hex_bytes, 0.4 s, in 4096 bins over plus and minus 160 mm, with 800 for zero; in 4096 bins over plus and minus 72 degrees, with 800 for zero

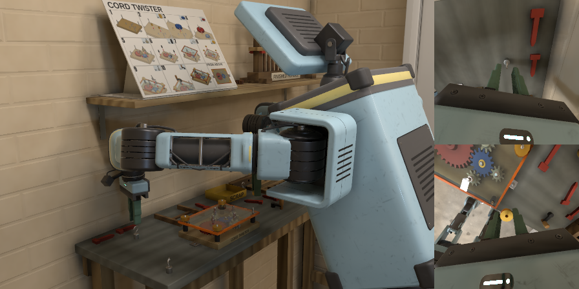R 119 429 1330, 0 100 1, -10 -1 99, 26. L -247 475 1221, 0 100 -1, -52 1 86, 24. Base. Camera 540, 0 21 98, 100 1 0

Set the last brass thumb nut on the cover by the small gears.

8B269F9128067FC801FFF800800800800800800C91800800800
